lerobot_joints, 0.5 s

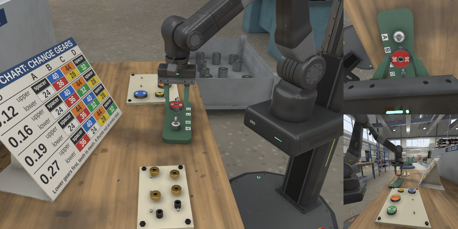R joints 3 30 93 0 57 121, 502 -91 90, 0 0 -100, 83 -56 0, 47. Torso joints 393. Camera 924 622 529, -43 -75 -50, -87 49 0
{"j1.pos": 3.3, "j2.pos": 29.8, "j3.pos": 93.1, "j4.pos": 0.1, "j5.pos": 57.1, "j6.pos": 120.6, "grip.pos": 43, "t1.pos": 392.9}

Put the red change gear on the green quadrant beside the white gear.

{"j1.pos": 3.3, "j2.pos": 32.3, "j3.pos": 94.6, "j4.pos": 0.1, "j5.pos": 53.1, "j6.pos": 118.5, "grip.pos": 34, "t1.pos": 392.9}
